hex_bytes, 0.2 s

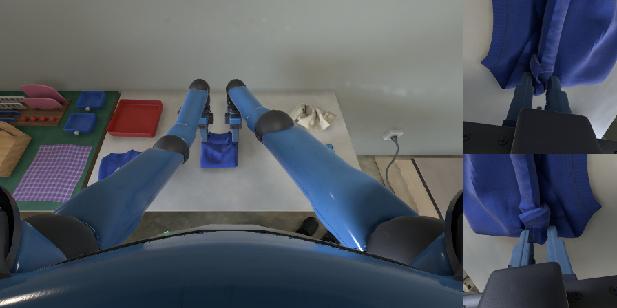R 18 741 479, 0 91 -41, 1 41 91, 20. L -123 741 480, 0 91 -41, -1 -41 -91, 20. Base. Camera 784, 0 88 47, 100 0 0

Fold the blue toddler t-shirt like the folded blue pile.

80188C7D2751801800CA67FE77D7C88AA8047F3C94800800800
